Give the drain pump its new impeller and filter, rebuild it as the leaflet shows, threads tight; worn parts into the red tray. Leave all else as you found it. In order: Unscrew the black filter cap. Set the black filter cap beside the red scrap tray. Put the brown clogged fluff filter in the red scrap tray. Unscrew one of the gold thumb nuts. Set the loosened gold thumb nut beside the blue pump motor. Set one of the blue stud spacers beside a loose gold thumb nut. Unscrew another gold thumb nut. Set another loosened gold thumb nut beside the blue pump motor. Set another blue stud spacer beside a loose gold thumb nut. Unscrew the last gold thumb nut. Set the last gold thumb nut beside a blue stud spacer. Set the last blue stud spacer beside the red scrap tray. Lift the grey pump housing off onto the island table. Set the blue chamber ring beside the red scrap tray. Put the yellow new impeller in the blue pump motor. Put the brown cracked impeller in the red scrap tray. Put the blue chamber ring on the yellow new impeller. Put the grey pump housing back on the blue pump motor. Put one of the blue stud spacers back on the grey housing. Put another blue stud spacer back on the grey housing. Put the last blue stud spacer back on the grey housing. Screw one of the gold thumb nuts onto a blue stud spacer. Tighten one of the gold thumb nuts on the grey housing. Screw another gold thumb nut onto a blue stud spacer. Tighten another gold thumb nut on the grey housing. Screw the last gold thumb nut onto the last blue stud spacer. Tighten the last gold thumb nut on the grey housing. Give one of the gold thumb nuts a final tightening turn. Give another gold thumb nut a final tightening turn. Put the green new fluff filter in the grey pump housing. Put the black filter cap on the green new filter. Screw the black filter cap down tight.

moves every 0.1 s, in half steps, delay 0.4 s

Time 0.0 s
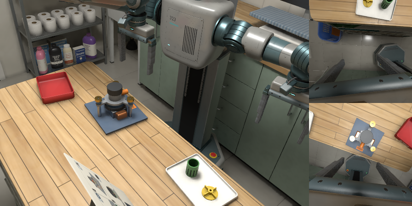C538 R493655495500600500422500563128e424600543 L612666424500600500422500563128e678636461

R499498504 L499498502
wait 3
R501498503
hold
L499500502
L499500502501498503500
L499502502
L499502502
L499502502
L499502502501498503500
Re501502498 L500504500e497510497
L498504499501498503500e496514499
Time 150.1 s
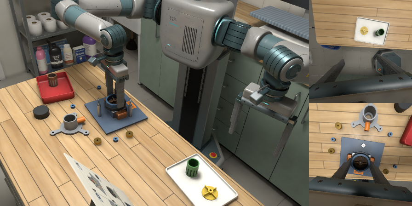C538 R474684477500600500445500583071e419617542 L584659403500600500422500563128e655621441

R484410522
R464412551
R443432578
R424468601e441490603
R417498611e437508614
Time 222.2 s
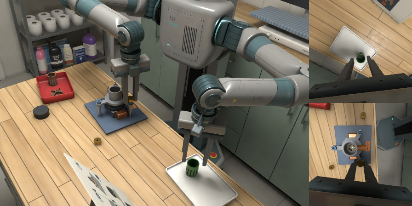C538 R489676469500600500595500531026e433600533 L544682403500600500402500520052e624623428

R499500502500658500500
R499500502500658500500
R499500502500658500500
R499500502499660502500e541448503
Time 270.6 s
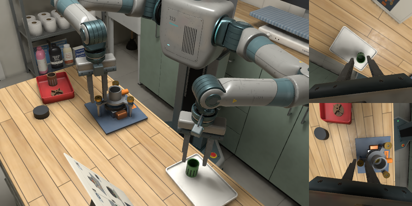C538 R460676467500600500589500546035e421608543 L544682403500600500402500520052e625623428

R501498503500352500500
R499498504502352501500e500520494
R499498502502352501500
R499498502502360501465
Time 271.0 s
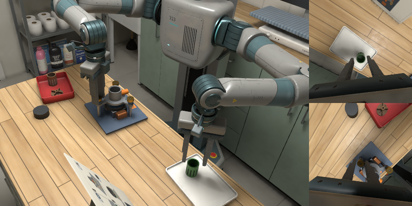C538 R460676467500600500525500597035e420611543 L544682403500600500402500520052e625623428

R501500503500398500500
hold
hold
R501500503500502500500e502492501
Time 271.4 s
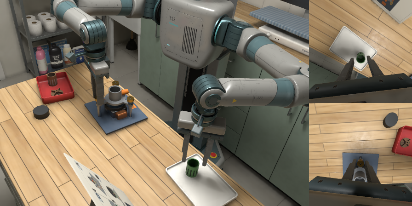C538 R460676467500600500445500583035e420615542 L544682403500600500402500520052e625623428

R501500503500546500500e503480503
R501500503500594500500
R501500503500632500500
R501500503498646499500
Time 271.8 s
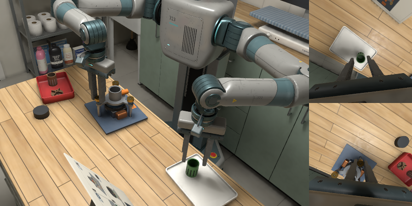C538 R460676467500600500414500551026e420616542 L544682403500600500402500520052e625623428

R501500503498650499500e506476500
R501500503500650500500
R501500503500650500500
R501500503500652500500
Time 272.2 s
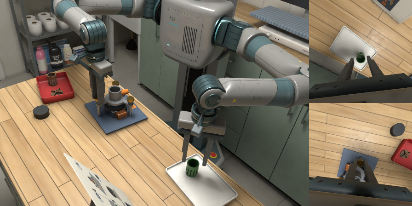C538 R460676467500600500441500580026e420613542 L544682403500600500402500520052e625623428

R501500503500652500500
R501500503500652500500
R501500503500650500500e511472497
R501500503499650502500
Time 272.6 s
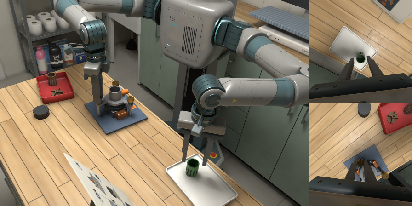C538 R460676467500600501521499598026e421609543 L544682403500600500402500520052e625623428

R501500503499650502500
R501500503500652500500
R501500503500652500500
R501500503500652500500
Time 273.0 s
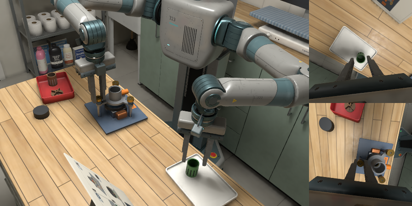C538 R460676467500600500588499548026e422605543 L544682403500600500402500520052e625623428

R499500502499652502500e518466497
R499500502499654502500
R499500502499656502500
R499500502499658502500
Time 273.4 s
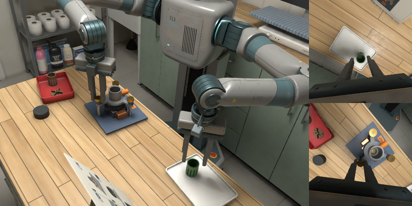C538 R460676467500600500594500466026e423600544 L544682403500600500402500520052e625623428

R499500502500658500500e527460496
R501500503500658500500e535448495
R499500502500644500500
R499500502500600500500
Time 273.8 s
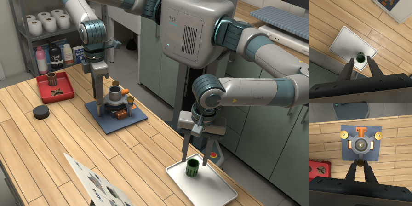C538 R460676467500600500535500406026e426594544 L544682403500600500402500520052e625623428

hold
R499500502500518500500
hold
hold
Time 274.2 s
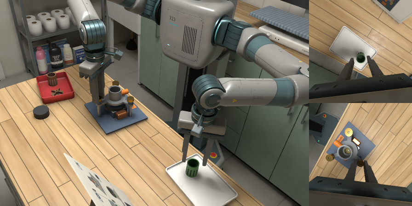C538 R460676467500600500450500414026e430586544 L544682403500600500402500520052e624623428

R499500502500498500510
R499500502500498500509
hold
hold
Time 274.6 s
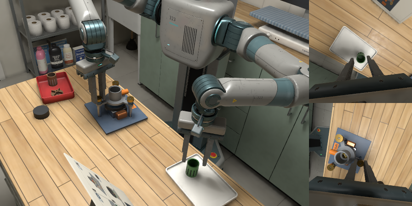C538 R460676467500600500431500428026e432584544 L544682403500600500402500520052e624623428

R501498504
R501498504500464500500
R501498504500416500500
R499500502500374500500e478540495
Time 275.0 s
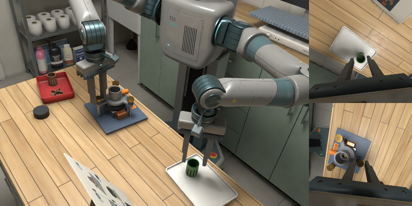C538 R460676467500600500431500427035e432584544 L544682403500600501402500520052e624623428

R499500502500352500500
R499500502500346500500
R499498502500344500500
R499498504500344500500
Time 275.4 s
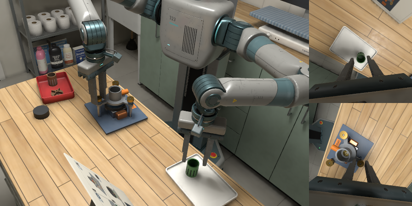C538 R460676467500600500452500412035e431585544 L544682403500600500402500520052e625623428

R499498504500344500500e482540496
R499498504498342499500
R501498503500342500500
R501498503500344500500
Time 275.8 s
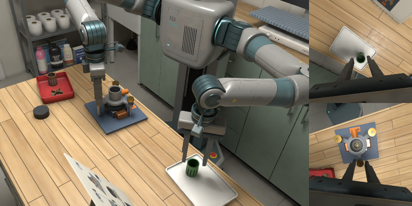C538 R460676467500600500536500407035e427592544 L544682403500600500402500520052e625623428

R501500503500348500500
R499498502500350500500e491532495
R499500504500350500500
R499498504500350500500
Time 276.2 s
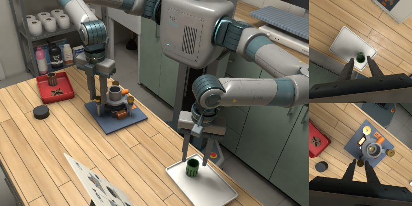C538 R460676467500600500595500469035e424598544 L544682403500600500402500520052e625623428

R501498503500350500500
R501498503500352500500
R499498502500352500500e499524491
R499500504502352501500
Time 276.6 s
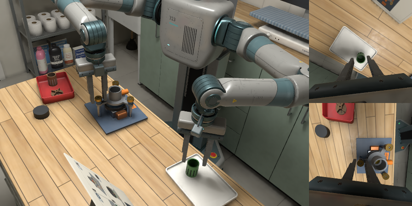C538 R460676467500600500586500551035e422604543 L544682403500600500402500520052e625623428

R499498504500350500500
R501498503500350500500
R501498503500350500500
R501498503500362500465
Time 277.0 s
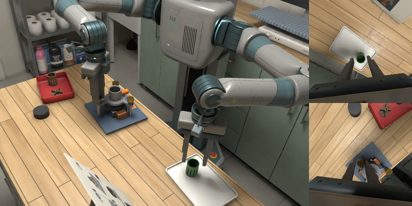C538 R460676467500600500519500598035e421608543 L544682403500600500402500520052e625623428

R499500504500402500500
R502498501500446500500
hold
R501498503500506500500e503494499
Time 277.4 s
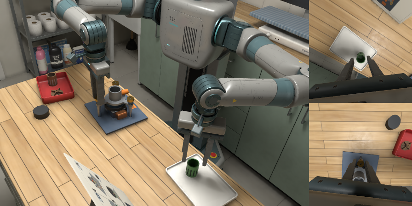C538 R460676467500600500439500579034e420612543 L544682403500600500402500520052e625623428

R501500503500552500500
R501500503500600500500
R501500503500634500500
R501500503500646500500
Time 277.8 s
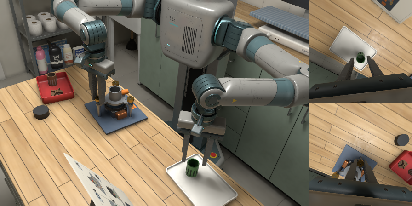C538 R460676467500600500417500555025e420614542 L544682403500600500402500520052e625623428

R501500503500650500500e506478500
R501500503500652500500
R501500503500652500500
R501500503500652500500
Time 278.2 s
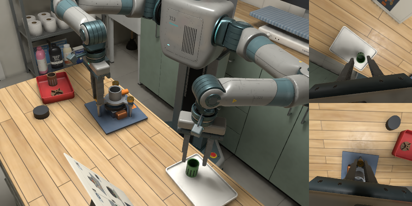C538 R460676467500600500456500590025e420612542 L544682403500600500402500520052e625623428

R501500503500650500500
R501500503500650500500e511474499
R501500503500650500500
R501500503500652500500
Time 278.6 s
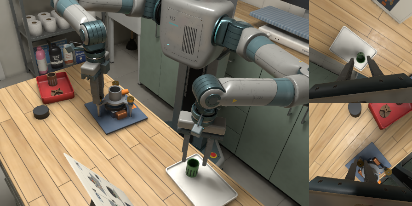C538 R460676467500600500538500592025e421608543 L544682403500600500402500520052e625623428

R501500503500652500500
R501500503500652500500
R501500503500652500500e516468497
R501500503500652500500
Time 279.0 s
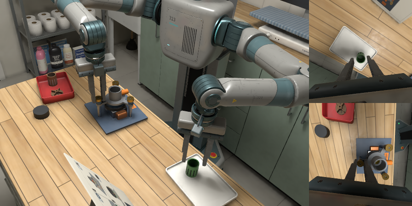C538 R460676467500600500595500532025e422604543 L544682403500600500402500520052e625623428

R501500503500652500500
R501500503500654500500
R501500503500656500500
R501500503500658500500e527458496
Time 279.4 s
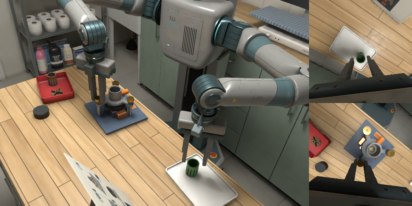C538 R460676467500600500586500449025e424599544 L544682403500600500402500520052e625623428

R499500502500658500500
R499500502500658500500
R499500502500640500500
R499500502500594500500
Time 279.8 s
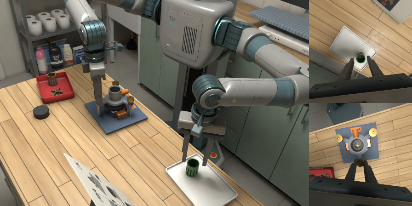C538 R460676467500600500517500401025e426593544 L544682403500600500402500520052e625623428

R499500502500548500500
hold
hold
hold
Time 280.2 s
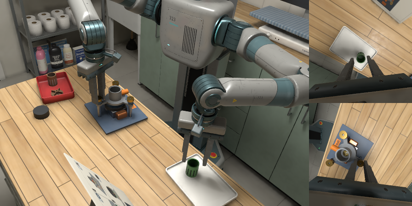C538 R460676467500600500437500422025e431585544 L544682403500600500402500520052e625623428

R499500502500498500510
hold
R499500502500496500500
R501498504500460500500
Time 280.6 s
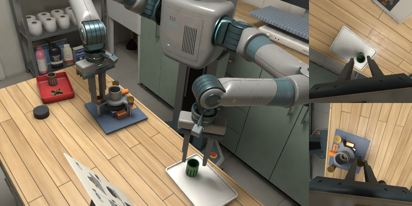C538 R460676467500600500427500431025e432584544 L544682403500600500402500520052e624623428

R501496504500412500500
R501496504500368500500
R499498502500348500500
R499498502500344500500
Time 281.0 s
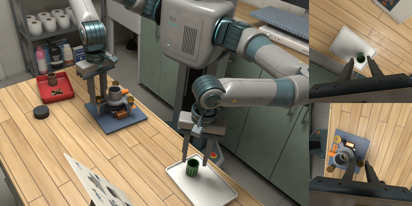C538 R460677467500600500428500430035e432584544 L544682403500600500402500520052e624623428

R499498502500342500500e481544494
R499498504500344500500
R499498504500346500500
R499498502498348499500
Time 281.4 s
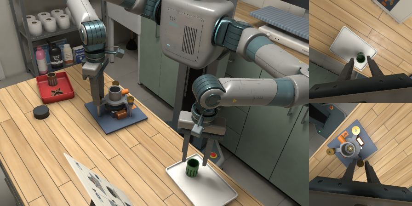C538 R460676467500600500490500400035e429589544 L544682403500600500402500520052e625623428

R499500502500348500500
R501500503500348500500e489534494
R501500503500350500500
R501498504500350500500
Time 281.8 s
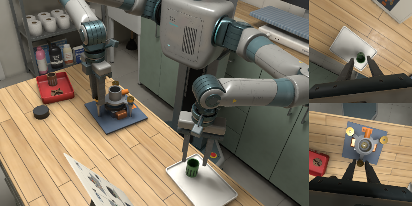C538 R460676467500600501570500429035e425596544 L544682403500600500402500520052e625623428

R499498504500350500500
R499498504500348500500
R499498502500348500500e494530494
R501498503500348500500
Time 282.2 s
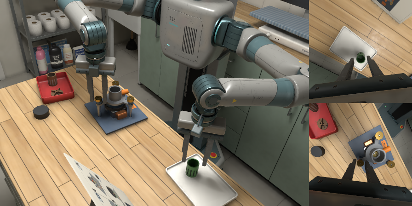C538 R460677467500600500600500507035e423601543 L544682403500600500402500520052e625623428

R501498503500350500500
R501498504500350500500
R499498504500350500500e498524493
R499500502500348500500
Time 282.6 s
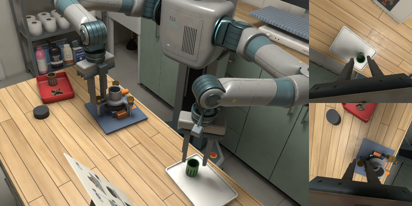C538 R460676467500600500560500580035e421607543 L544682403500600500402500520052e625623428

R499498502502348501500
R501498503500356500465
R499498504500398500500
R501498503500444500500
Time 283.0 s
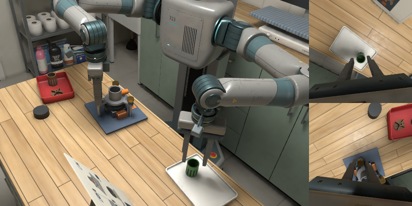C538 R460676467500600500480500598035e420611543 L544682403500600500402500520052e625623428

R501500503500480500500
R501500503500502500500
R501500503500546500500
R501500503500592500500e505486497
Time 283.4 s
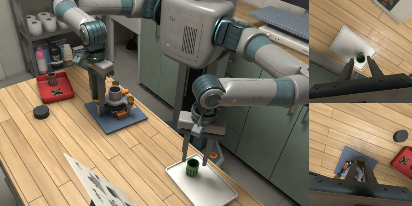C538 R460676467500600500420500560025e420614542 L544682403500600500402500520052e625623428

R501500503500630500500
R501500503500646500500
R501500503500650500500
R501500503500650500500e506480500
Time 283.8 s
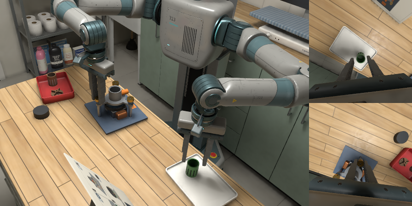C538 R460676467500600500424500565025e420614542 L544682403500600500402500520052e625623428

R501500503500650500500
R501500503500652500500
R501500503500652500500
R501500503500652500500e511472497
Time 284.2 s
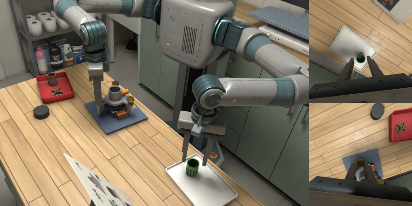C538 R460676467500600500495500600025e420611542 L544682403500600500402500520052e625623428

R501500503500650500500
R501500503500652500500
R501500503500652500500
R501500503500652500500
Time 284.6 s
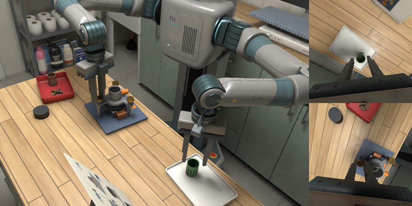C538 R460676467500600500572500570025e421607543 L544682403500600500402500520052e625623428

R501500503500650500500
R501500503500650500500e518466496
R499500502500652500500
R499500502500654500500
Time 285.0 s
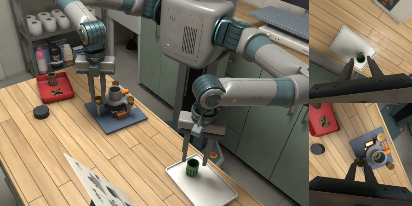C538 R460676467501600500600500491025e423602544 L544682403500600500402500520052e625623428

R499500502500658500500
R499500502500658500500
R499500502500660500500
R499500502500660500500
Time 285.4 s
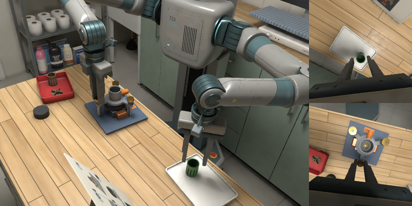C538 R460676467501600500559500419025e425596544 L544682403500600500402500520052e625623428

R499500502500644500500e532460492
R499500502500600500500
hold
hold
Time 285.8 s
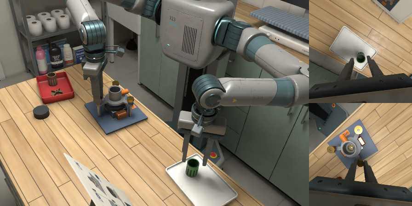C538 R460676467500600500475500403025e428590544 L544682403500600500402500520052e624623428

hold
hold
R499500502500502500510
hold
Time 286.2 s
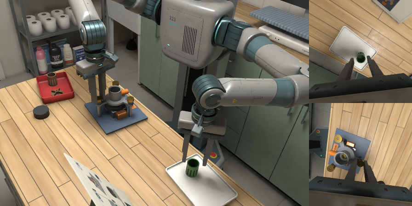C538 R460677467500600499429500430025e432584544 L544682403500600500402500520052e624623428

hold
hold
hold
hold
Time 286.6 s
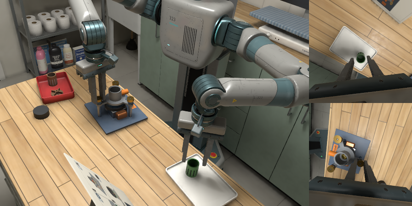C538 R460677467500600500428500431025e432584544 L544682403500600500402500520052e624623428

R501498504500498500500
R501498504500464500500
R501498504500416500500
R499498502500372500500
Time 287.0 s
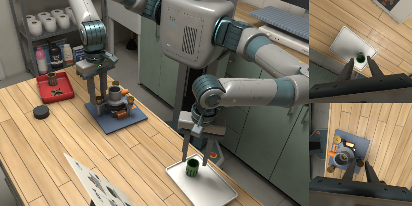C538 R460677467500600500427500431035e432584544 L544682403500600500402500520052e624623428

R499498502500350500500
R499498502500344500500
R501498504500342500500
R499498504500342500500
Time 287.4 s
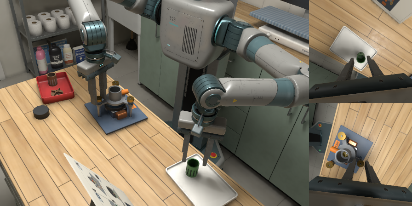C538 R460677467500600500447500415035e431586544 L544682403500600500402500520052e625623428

R499498504500342500500e485538495
R499498502500344500500
R499498502498348499465
R501498503500378500500
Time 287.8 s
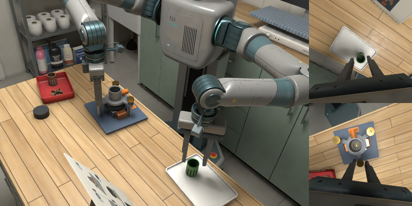C538 R460677467500600500531500405035e426593544 L544682403500600500402500520052e625623428

R501500503500426500500
R501500503500466500500
hold
R501500503498526499500
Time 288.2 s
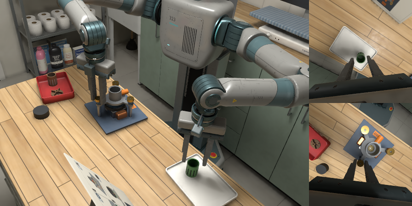C538 R460677467500600500593500463026e424599544 L544682403500600500402500520052e625623428

R501500503498576499500
R501500503498620499500e511476499
R501500503500642500500
R501500503500650500500
